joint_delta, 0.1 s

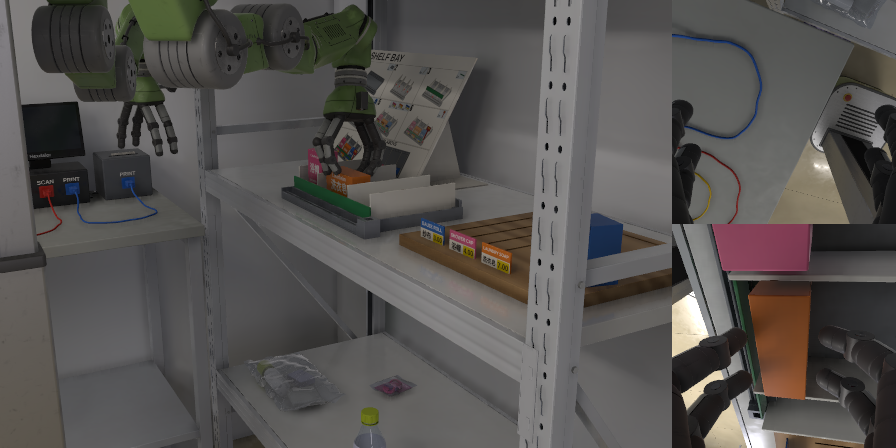R joints -36 29 52 16 52 -144 92, 497 83 79, -15 -21 -97, 99 -1 -15, 51, tips 18 -34 146, 18 33 146, -18 33 146, -18 -34 146. L joints 65 -35 91 55 57 -144 101, 239 525 81, 0 0 -100, 32 -95 0, 126, tips 18 74 147, 18 -74 147, -18 -74 147, -18 74 147. Torso joints 815. Base. Camera -166 -1137 359, 45 85 -27, 89 -46 -1

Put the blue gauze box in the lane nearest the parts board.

R501504550460524468523505t500497500i500504500m500504500r500497500 B500500500
